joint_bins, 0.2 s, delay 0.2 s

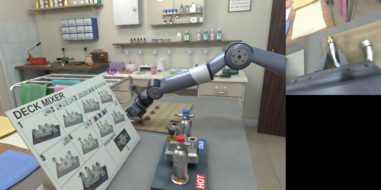R joints -10 80 28 -16 28 23, 872 112 25, 71 -1 -71, -2 -100 0, 32. Torso joints 529. Base. Camera 446 941 416, 35 -89 -28, -93 -35 -4

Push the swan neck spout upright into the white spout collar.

128 128 128 128 128 128 1 128 128 128 128
